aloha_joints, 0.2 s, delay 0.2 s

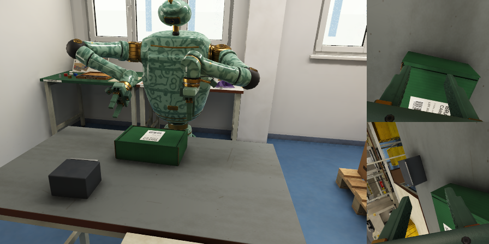R joints 111 43 -125 137 46 -99 54, 513 -184 937, 85 -3 -52, -52 1 -85, 50. L joints 85 31 -66 95 129 -135 19, 527 155 950, 0 -1 -100, 100 -2 0, 50. Torso joints 265. Base. Camera 1554 306 1296, -93 -16 -34, -18 98 2
[1.492, 0.544, -1.150, 1.659, 2.247, -2.364, 0.326, 0.46, 1.945, 0.759, -2.183, 2.395, 0.809, -1.734, 0.945, 0.46, 0.265, 0.000, 0.000, 0.000]

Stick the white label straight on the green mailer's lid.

[1.491, 0.662, -1.107, 1.690, 2.316, -2.415, 0.279, 0.46, 1.943, 0.758, -2.184, 2.392, 0.807, -1.733, 0.946, 0.46, 0.266, 0.000, 0.000, 0.000]
